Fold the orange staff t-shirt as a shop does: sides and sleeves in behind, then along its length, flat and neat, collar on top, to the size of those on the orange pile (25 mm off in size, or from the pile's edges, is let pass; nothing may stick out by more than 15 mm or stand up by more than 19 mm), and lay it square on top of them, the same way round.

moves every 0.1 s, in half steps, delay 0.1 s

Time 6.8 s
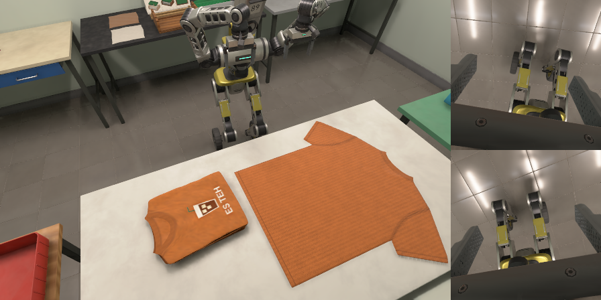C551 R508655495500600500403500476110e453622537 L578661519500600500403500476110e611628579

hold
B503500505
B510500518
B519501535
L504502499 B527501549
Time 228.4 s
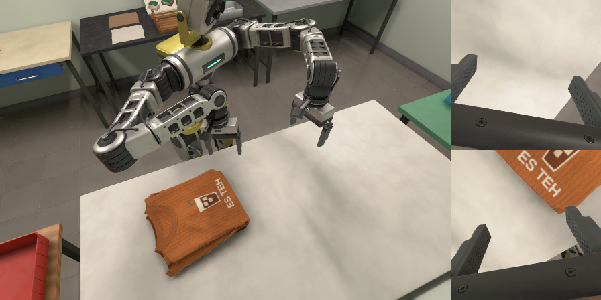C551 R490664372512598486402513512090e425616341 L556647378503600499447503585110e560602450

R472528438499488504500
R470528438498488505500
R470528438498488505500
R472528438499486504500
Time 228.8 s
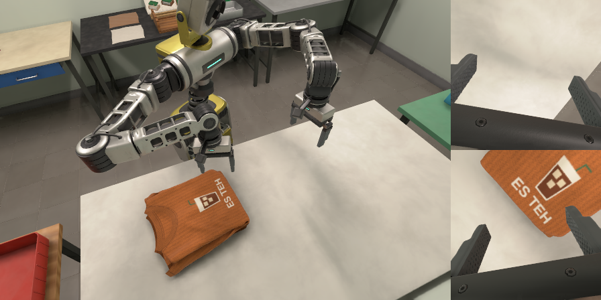C551 R483670359509599487400509503090e411620344 L556647378503600499447503585110e560602450

R473530435500486506500
R475530434500488506500
R475530434501488504500
R475530434503486503500
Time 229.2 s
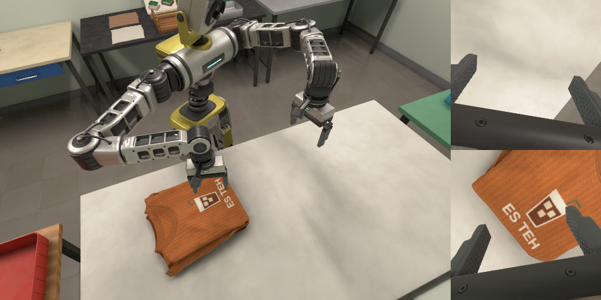C551 R477678343506599489400505492090e401623348 L556647378503600499447503585110e560602450

R476528430506486504500
R476528426506486504500
R478528425506486504500
R476528426506486504500
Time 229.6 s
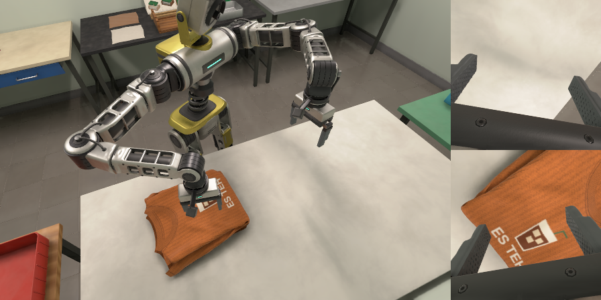C551 R471684327504600494402502482090e400624348 L556647378503600499447503585110e560602450

R480528429505486502500
R482528430505486502500
R483530434506486504500
R485530439506486504500e531502485
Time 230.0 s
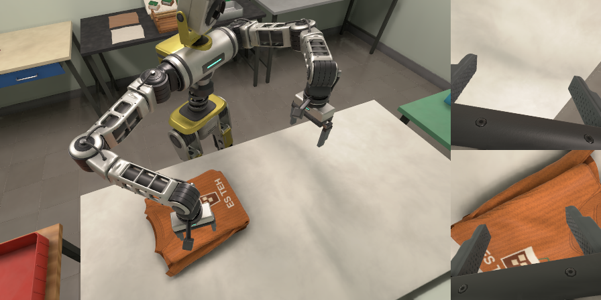C551 R468689313502600499404502473090e402625347 L556647378503600499447503585110e560602450

R486532448505488502500
R489530455505488502500
R492534465503488503500
R494536470503490503500
